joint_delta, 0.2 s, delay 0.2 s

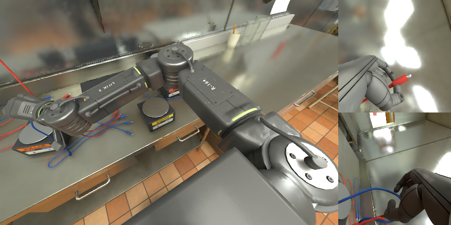R joints 94 6 -99 102 4 -53 66, 527 203 266, 74 26 -61, 24 76 61, 9, tips 14 24 90, 15 55 92, 5 37 62, -8 34 55, -18 33 50. L joints 132 16 -51 47 57 -38 117, 536 108 932, 38 -81 46, -84 -50 -19, 2, tips 16 -28 90, 16 -48 91, 5 -38 53, -8 -36 47, -18 -35 43. Torso joints 789. Base. Head -30 51. Camera 120 -37 553, 54 -32 -78, -51 -86 0

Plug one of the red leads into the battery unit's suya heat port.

R500500500500500500500493t500504500i501492500m500500500r500500499l500500500 L500500500500500500500498t501491496i501507496m500500500r500500500l500500500 B500500500
